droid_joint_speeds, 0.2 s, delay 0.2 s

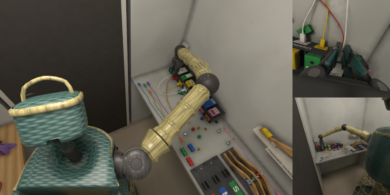R joints 112 46 42 68 -63 -69 74, 880 -532 100, 0 0 -100, 90 44 0, 13. Torso joints 667. Base. Camera -158 -211 1180, 58 -6 -81, -2 -100 6

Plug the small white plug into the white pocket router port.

[0.00, 0.00, 0.00, 0.00, 0.00, 0.00, 0.00, 1.00, 0.000, 0.000, 0.000, 0.00]
